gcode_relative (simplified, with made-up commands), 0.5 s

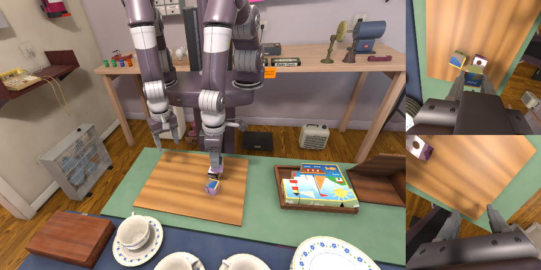R 332 -99 876, 0 -1 -100, 68 -74 1, 60. L 395 99 873, 0 0 -100, -100 -4 0, 38. Base. Camera 894 202 1357, -78 -22 -59, -20 98 -9

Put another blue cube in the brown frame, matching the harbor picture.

T1 G91 G1 X25.3 Y95.5 Z-14.0 A-0.2 B0.0 C20.3 S48.7
T2 G91 G1 X-20.7 Y97.4 Z-0.7 A0.1 B-0.2 C33.3 S28.0
